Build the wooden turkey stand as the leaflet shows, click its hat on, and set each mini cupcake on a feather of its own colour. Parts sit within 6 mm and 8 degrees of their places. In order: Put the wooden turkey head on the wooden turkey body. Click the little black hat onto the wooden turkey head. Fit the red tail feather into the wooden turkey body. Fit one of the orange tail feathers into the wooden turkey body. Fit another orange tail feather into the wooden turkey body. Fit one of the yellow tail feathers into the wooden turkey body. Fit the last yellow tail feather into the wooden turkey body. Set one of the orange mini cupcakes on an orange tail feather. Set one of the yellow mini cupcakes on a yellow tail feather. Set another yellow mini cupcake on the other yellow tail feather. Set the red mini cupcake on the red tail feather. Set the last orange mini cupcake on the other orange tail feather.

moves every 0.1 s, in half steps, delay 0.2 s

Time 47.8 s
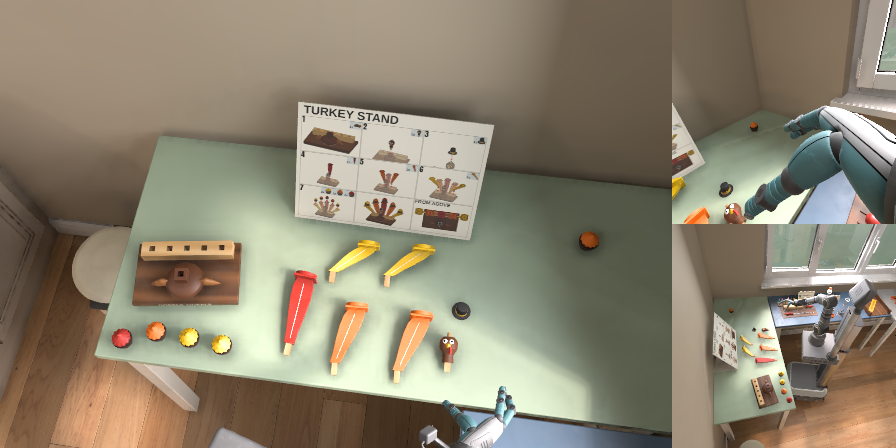C564 R551799310493562578598489518081t513490603i518589604m503590605e469727260

hold
R500494502
R500480502e498482500
R500462502e500464500
R502450500e502448500
R502450500e504444501
R502462500e504456501
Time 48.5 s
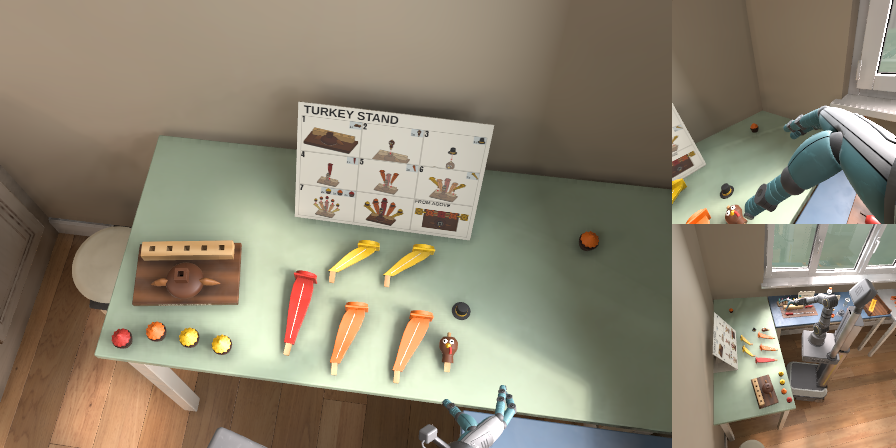C564 R551795310493562578598489518081t513490603i518589604m503590605e469722260

hold
hold
hold
R500498502
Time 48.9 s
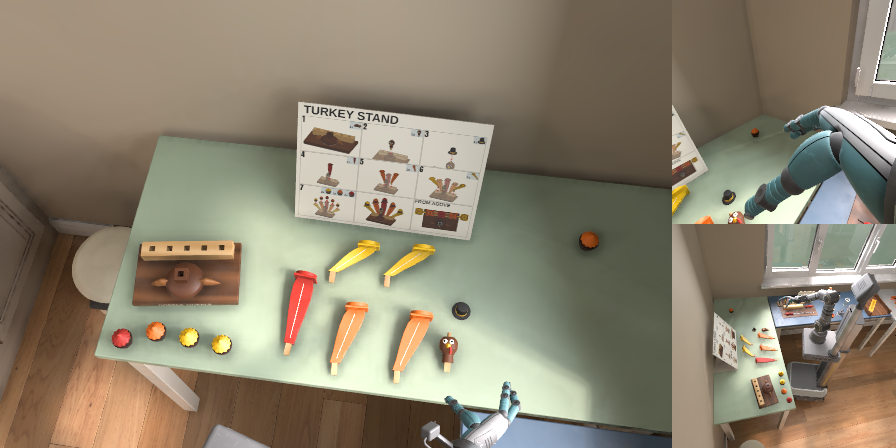C564 R551790310493562578598489518081t513490603i518589604m503590605e470717260

hold
hold
hold
B505499508
B515497523
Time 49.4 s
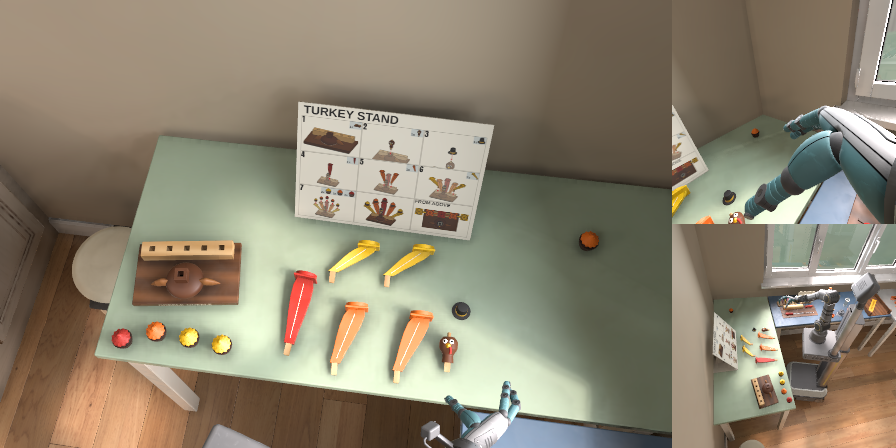C564 R551790310493562578598489518081t513490603i518589604m503590605e469717260

B527494541
B537493556
B542492564
B542493564
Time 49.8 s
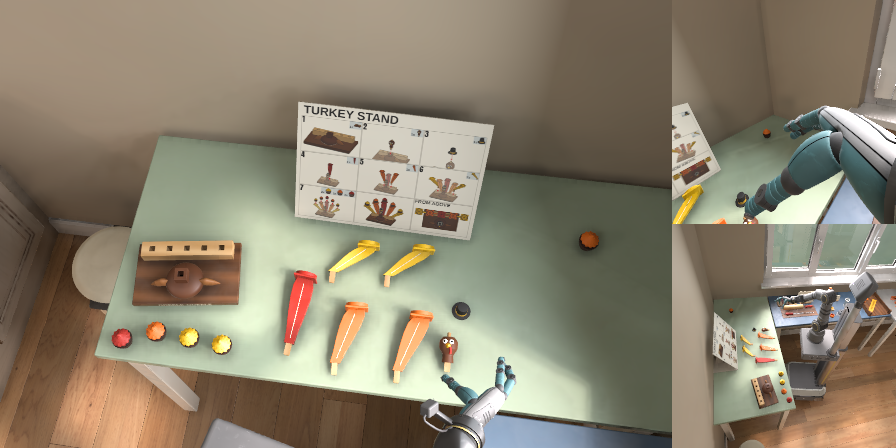C564 R550790327485562577595489528081t513490603i518589604m503590605e474717269

B537493557
B528495543
B516496525
hold
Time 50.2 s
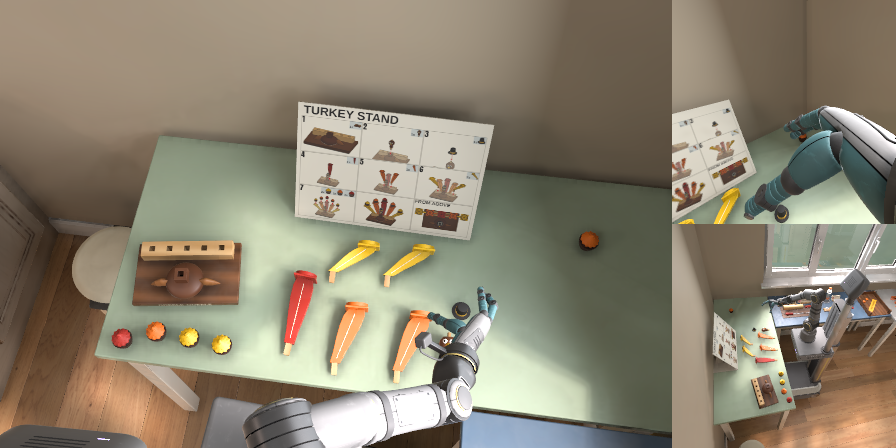C564 R544790355472562573590489543081t513490603i518589604m503590605e478717284

hold
hold
hold
hold
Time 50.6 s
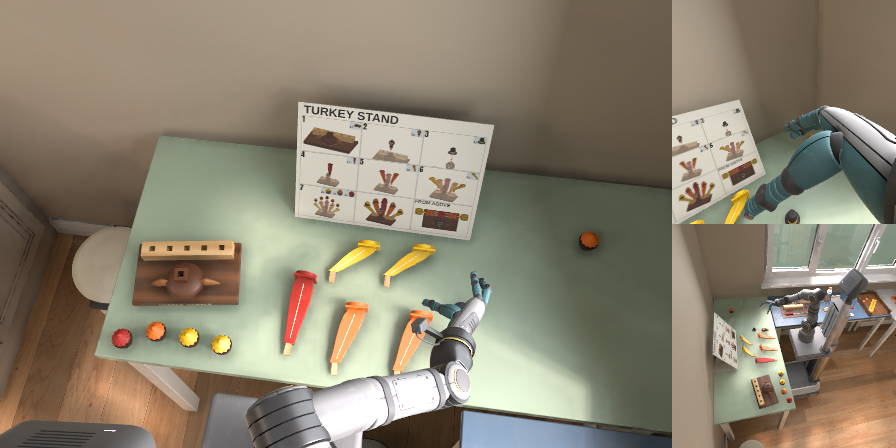C564 R543790356471562573589489544081t513490603i518589604m503590605e478717285

hold
hold
R501506504499486494500t500505501i500495501m500494500
R499512508498474488500t500511501i500489501m500489500
R499518510496462484500i500488501m500488500
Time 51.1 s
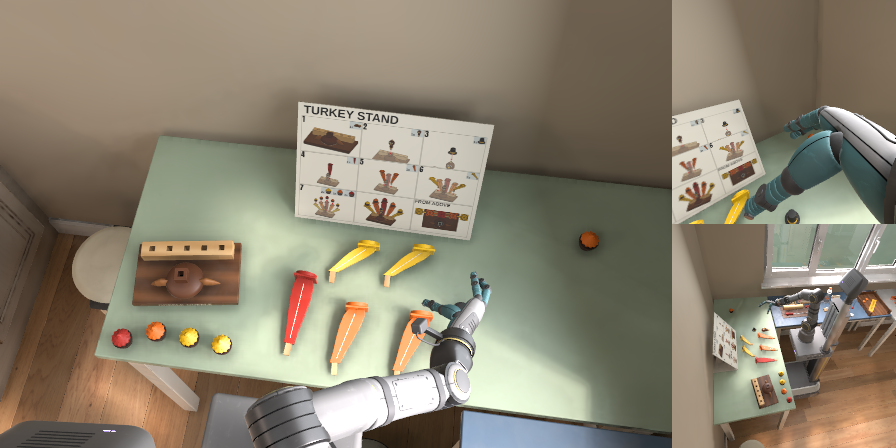C564 R543790357470562572587488547081t513492604i518586605m503587605e479717285

R500520512496456482500t500509500i500492500m500493500
R497522510496454482500t500511501i500495501
R497522510497454480500t500502500i500499500m500498500
R497524510497454480500t500506500i500497500m500498500
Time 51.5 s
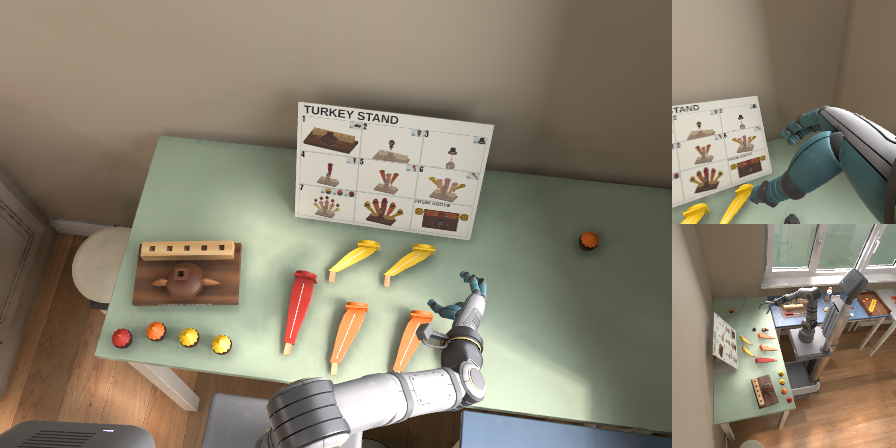C564 R542794358460567562572481567060t513505605i518576606m503578605e487718289

R499524510497454480500t501518498i500488499m500493499
R499526510496454482500t500500499i500499500m500497500
R499526510496454482500t500496500
R499526510498452482500
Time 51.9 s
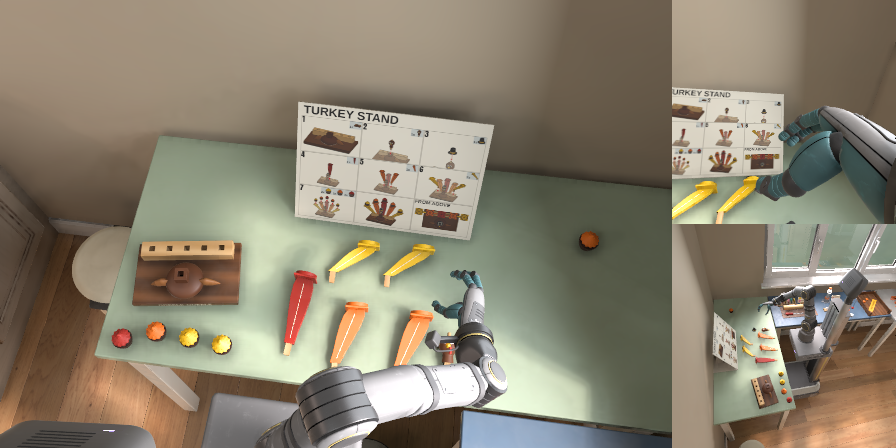C564 R542797359454572551553476581043t513515604i518568606m503573605e496721293

R501528510497452480500
R503530508497452480500
R503532508497454480500
R501532506498454482500
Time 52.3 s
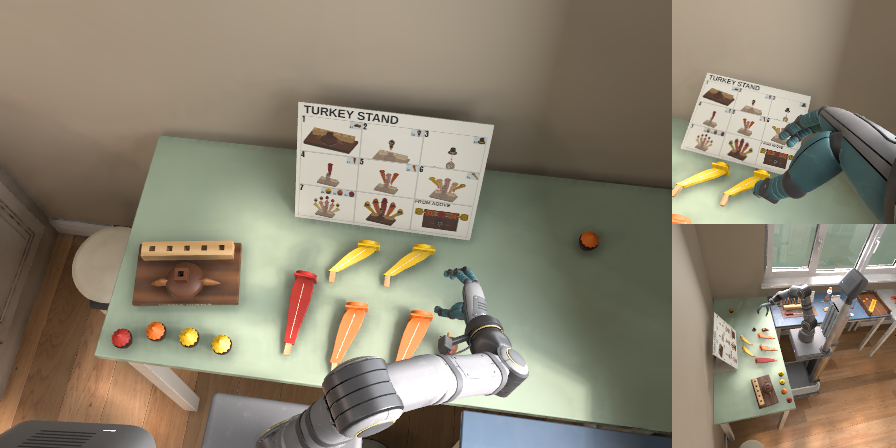C564 R542802360450578537527473593056t513505605i518574606m503574605e504725297

R501534504498454482500
R500536502498454482500
R502536502498454482500
R500538500498452482500
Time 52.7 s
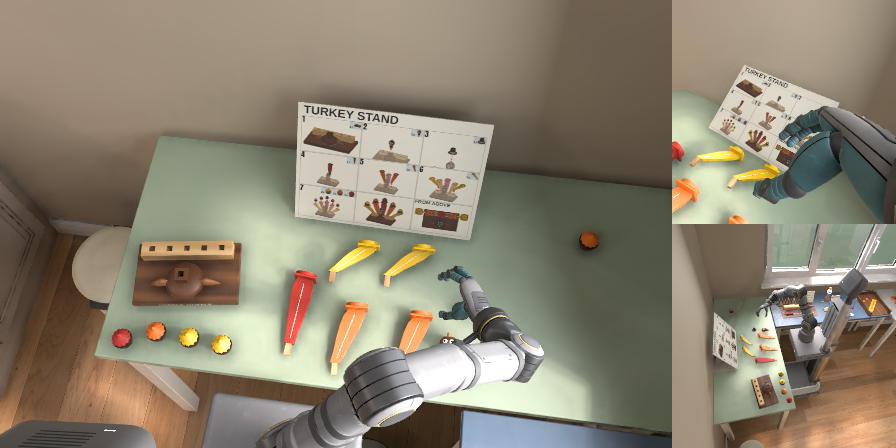C564 R542808360451584523499473596056t513505605i518574606m503574605e510730301

R500538500498452482500
R502538500498452482500
R502538500500454484500
R504540499500454484500
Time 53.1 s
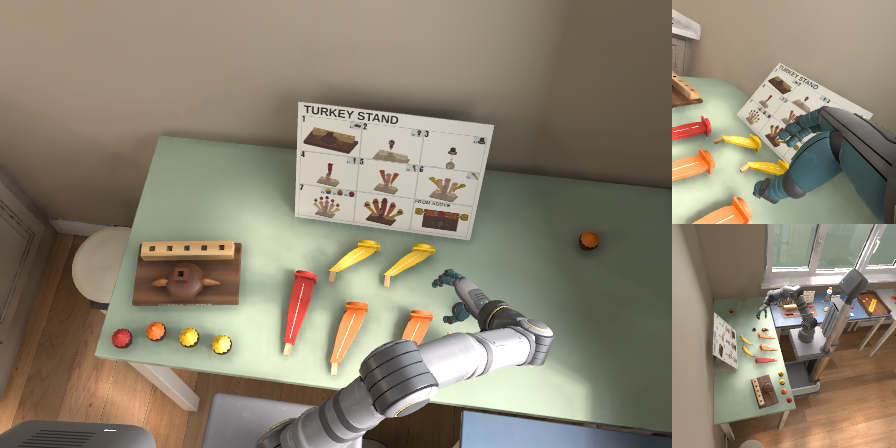C564 R542814359455589509471476593056t513505605i518574606m503574605e515735306

R502540500500452484500
R502540500498452484500
R502540500498452484500
R504540499498452484500
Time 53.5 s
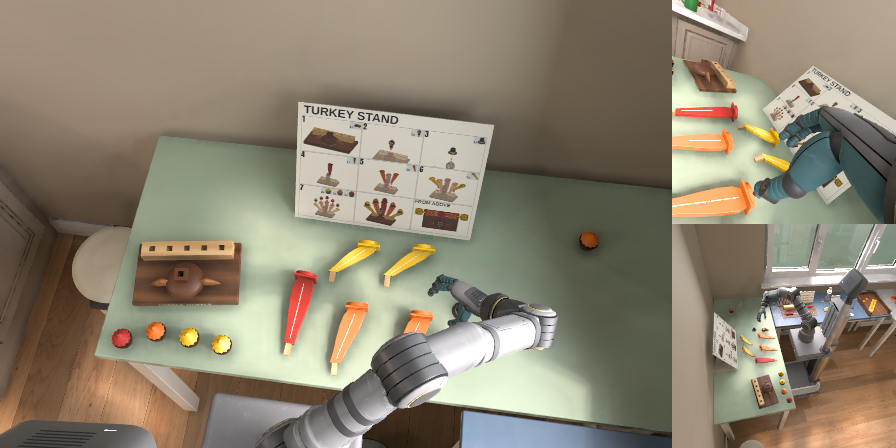C564 R543821359463593497443480579056t513505605i518574606m503574605e519741310

R506538501498452486500
R508538501498452486500
R508538503498452486500
R509540505498452486500
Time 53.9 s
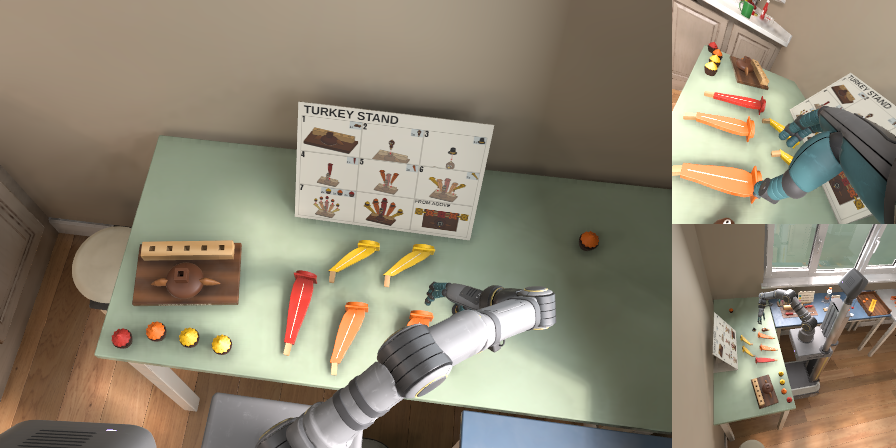C564 R544827358472595488424486564056t513505605i518574606m503574605e521748315

R511540505498450488500
R513540506498450488500
R515540506498450488500
R515546506500452488500
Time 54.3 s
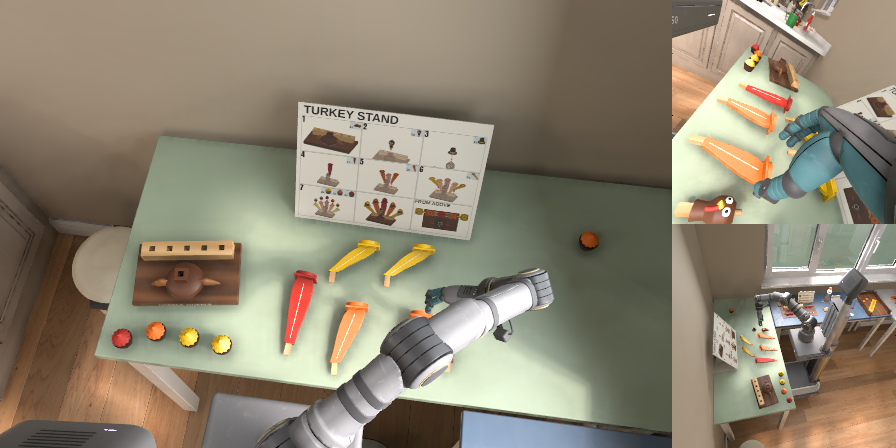C564 R546834359483597481409492540056t513505605i518574606m503574605e523755320

R514556502500454488500
R512570496499460490500
R509578493499468492500
R505560493499480496500
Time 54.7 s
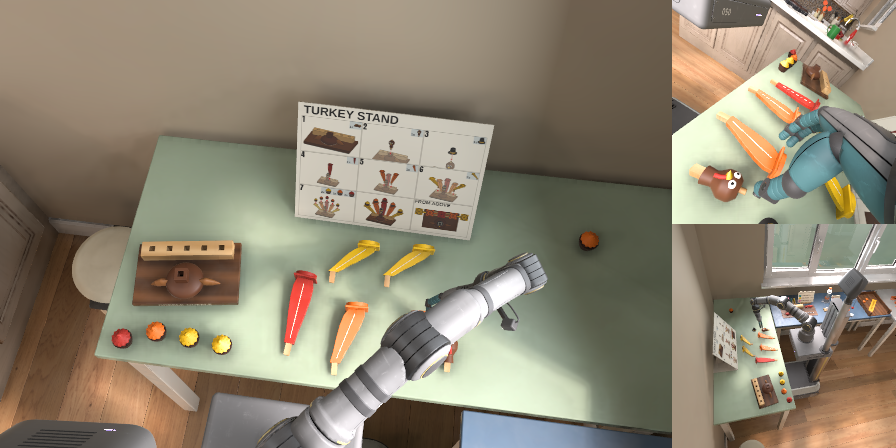C564 R549844359496597477401499513056t513505605i518574606m503574605e523764325

R501534496
hold
hold
hold
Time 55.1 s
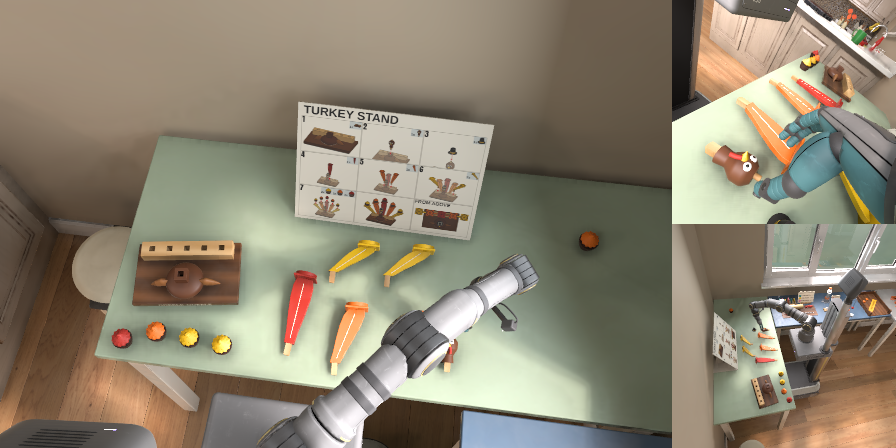C564 R550850358498597477400500506056t513505605i518574606m503574605e524769326

hold
R505516489500502500500
R506534481500504500500
R508552473498506500500
R506558473498506498500t500502500m500497500
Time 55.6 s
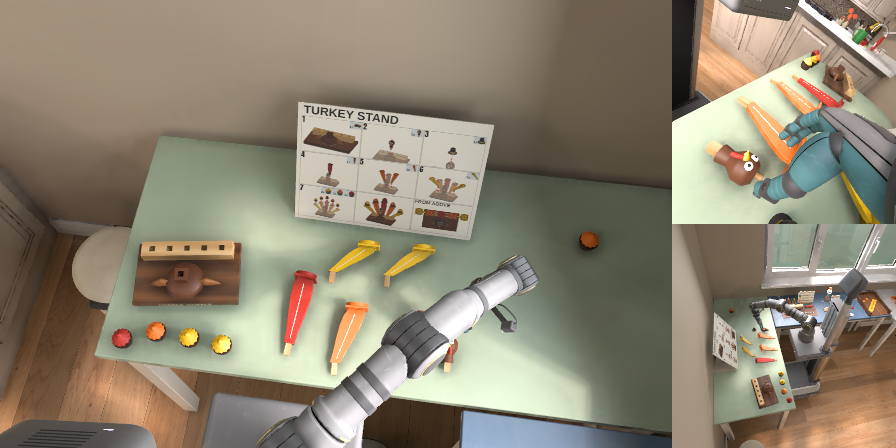C564 R550852357498597477400500507056t513505605i518574606m503574605e524770326

R505554477t500501500i500501500m500499500
R502546482t500507500i500497500m500498500
R501530490t500501500
hold
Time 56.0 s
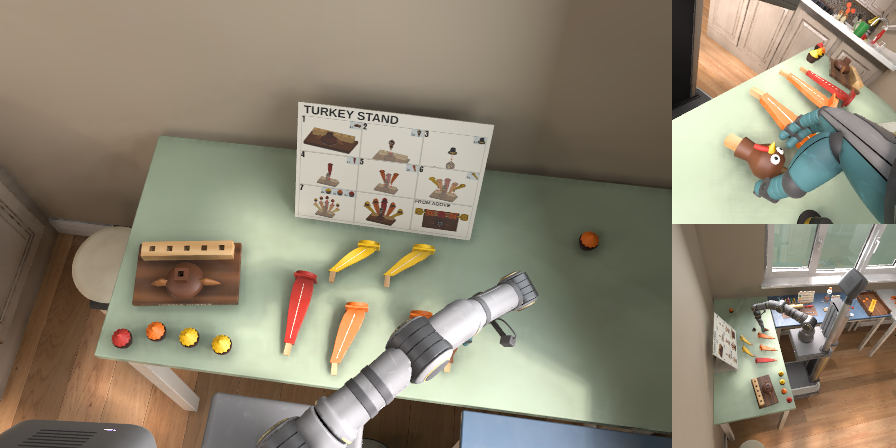C564 R551862352498597476401500510052t513508605i518573606m504572605e526774325

Rt500503500i500499500m500498500
Rt500502500m500497500
Rt500504500i500497500m500495500
Rt500504500m500495500
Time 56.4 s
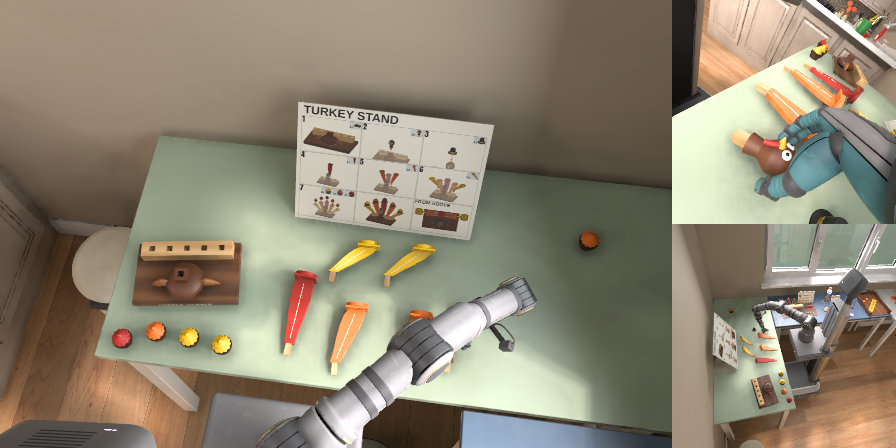C564 R551863352498597476401501510048t513510605i518571606m504570605e526775325

Rt500504500m500495500
Rt500504500i500496500m500495500
Rt500504500i500495500m500495500
Rt500504500m500495500
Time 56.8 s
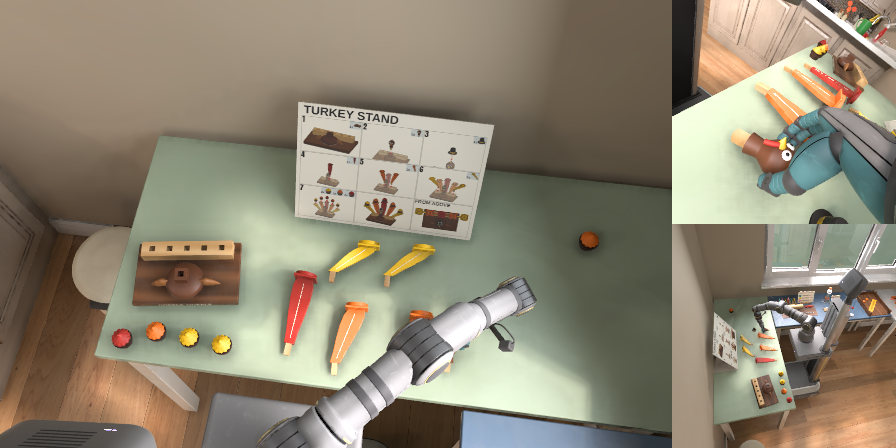C564 R551863352498597476401501510040t513514605i518568606m504565605e526775325

Rt500499500i500494500m500500499
Ri500493500
Rt500501499i500498499m500499499
Rt500510499i500496499m500496500
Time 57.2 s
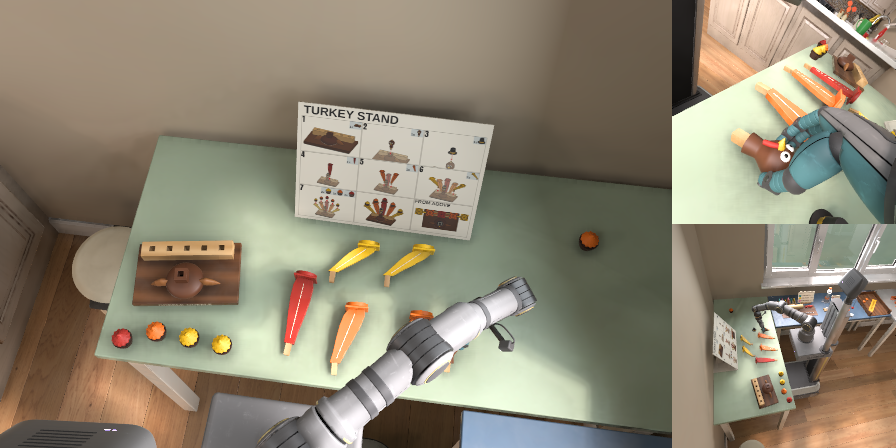C564 R551863352498597476401501510037t513513605i518562606m504563605e526775325

Rt501516497i500495498m500495499
Rt501510499i500496499m500497500
Rt501510498i500494499m500496499
Rt501511498i500493499
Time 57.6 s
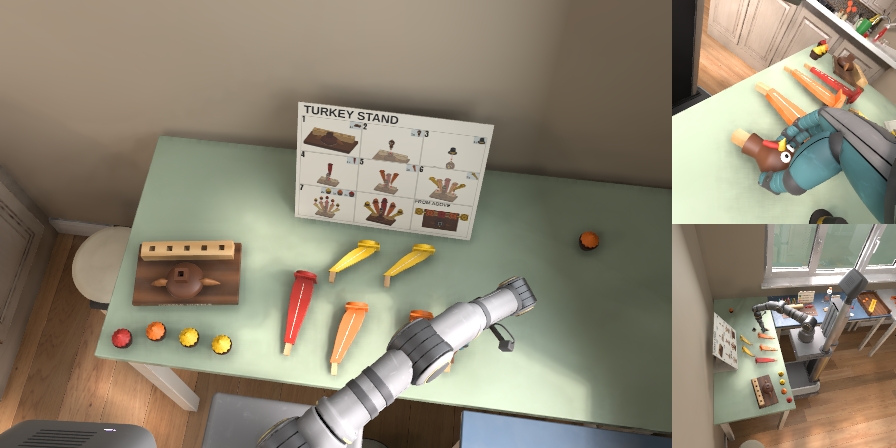C564 R551863352498597476401501510034t513515604i518562605m503562605e526775325

Rt500512498i499492499m500495499
hold
hold
R490468501502500498500
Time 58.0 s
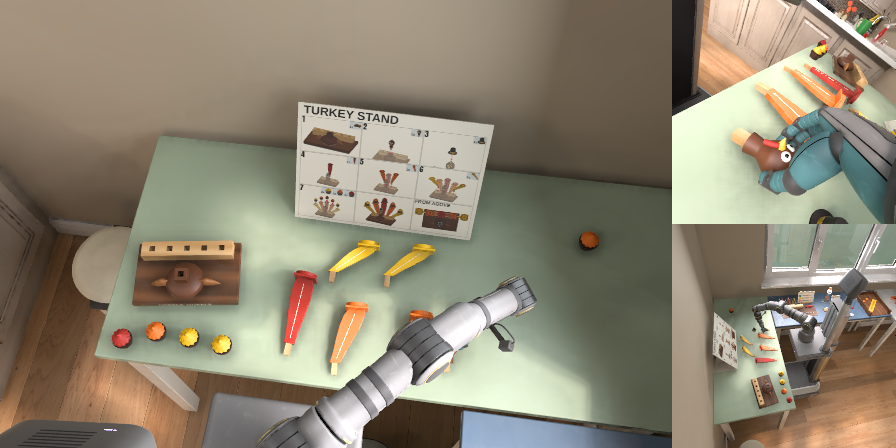C564 R551863352498597476401501510034t513515604i518562605m503562605e526775325

R479438507501498494500
R455416514504496485500
R434416519505494477500t501513498e434366507
R409428526506492469500t501514497i500491498m500495498
